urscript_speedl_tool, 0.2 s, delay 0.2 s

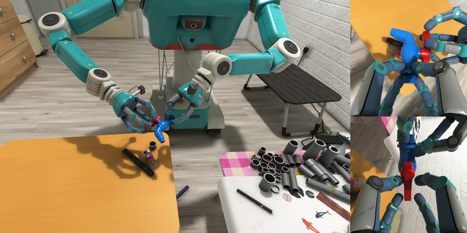R -67 379 419, 79 33 -52, -22 -63 -74, 30, tips 0 -22 123, 22 0 123, 0 22 123, -22 0 123. L -1 385 454, -63 67 -39, -65 -73 -22, 20, tips 0 17 121, 17 0 122, 0 -17 122, -18 0 122. Camera 859, 2 64 77, 100 -3 0

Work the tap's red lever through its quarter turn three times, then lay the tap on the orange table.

speedl(in_tool([0.000, 0.003, 0.004, 0.00, 0.00, 0.00]), a=5) # right
rq_move(216) # right
set_thumb([0.000, -0.011, 0.002]) # right
set_index([-0.015, 0.000, 0.000]) # right
set_middle([0.000, -0.015, 0.000]) # right
set_ring([0.015, 0.000, 0.000]) # right
speedl(in_tool([0.000, 0.000, 0.000, 0.00, 0.00, 0.00]), a=5) # left
rq_move(243) # left
set_thumb([0.000, 0.000, 0.000]) # left
set_index([0.000, 0.000, 0.000]) # left
set_middle([0.000, 0.000, 0.000]) # left
set_ring([0.000, 0.000, 0.000]) # left
